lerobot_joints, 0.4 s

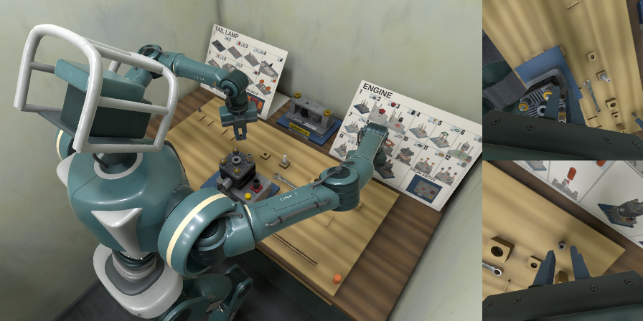R joints 89 30 -113 43 -73 73 -33, 616 -337 70, 0 0 -100, 69 -72 0, 27. L joints 100 19 -91 100 -81 90 132, 411 14 219, 1 0 -100, 77 -64 1, 12. Torso joints 355. Base. Camera -92 -494 947, 45 46 -77, 66 -75 -7
{"right_j1.pos": 89.0, "right_j2.pos": 30.4, "right_j3.pos": -113.0, "right_j4.pos": 43.1, "right_j5.pos": -73.2, "right_j6.pos": 73.3, "right_j7.pos": -33.5, "right_grip.pos": 25, "left_j1.pos": 100.1, "left_j2.pos": 18.5, "left_j3.pos": -91.2, "left_j4.pos": 100.2, "left_j5.pos": -80.8, "left_j6.pos": 90.1, "left_j7.pos": 131.9, "left_grip.pos": 11, "t1.pos": 355.3, "forward.pos": 0.0, "left.pos": 0.0, "turn_left.pos": 0.0}

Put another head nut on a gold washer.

{"right_j1.pos": 89.0, "right_j2.pos": 30.3, "right_j3.pos": -113.0, "right_j4.pos": 43.1, "right_j5.pos": -73.2, "right_j6.pos": 73.3, "right_j7.pos": -33.5, "right_grip.pos": 25, "left_j1.pos": 103.6, "left_j2.pos": 19.2, "left_j3.pos": -88.4, "left_j4.pos": 116.5, "left_j5.pos": -76.1, "left_j6.pos": 89.5, "left_j7.pos": 157.0, "left_grip.pos": 0, "t1.pos": 355.2, "forward.pos": 0.1, "left.pos": -0.1, "turn_left.pos": 0.0}
